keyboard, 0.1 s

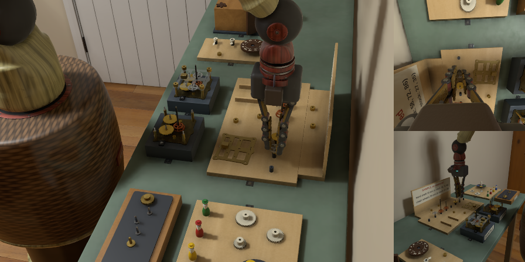R 110 692 776, 0 100 0, -97 0 25, 12. Camera 744, -5 64 76, 100 8 0

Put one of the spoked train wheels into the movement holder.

> f1
